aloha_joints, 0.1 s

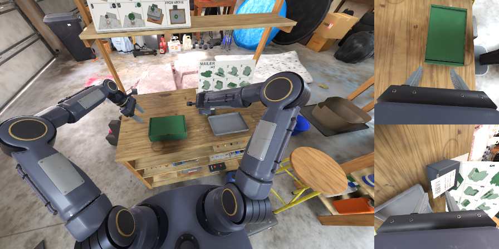R joints 8 36 20 101 -92 51 -9, 593 -261 1002, 55 -37 -75, 78 -9 62, 42. L joints 20 50 38 67 -23 72 -79, 584 149 1016, -3 -44 -90, -100 7 0, 70. Torso joints 554. Base. Head -12 52. Camera 48 -15 1561, 61 -12 -79, -20 -98 0
[0.345, 0.869, 0.656, 1.176, -0.402, 1.255, -1.377, 0.63, 0.144, 0.633, 0.341, 1.762, -1.608, 0.885, -0.162, 0.38, 0.554, 0.000, 0.000, 0.000, -0.202, 0.902]

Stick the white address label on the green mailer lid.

[0.345, 0.869, 0.656, 1.176, -0.402, 1.255, -1.377, 0.63, 0.152, 0.683, 0.317, 1.723, -1.641, 0.870, -0.151, 0.38, 0.554, 0.000, 0.000, 0.000, -0.202, 0.901]
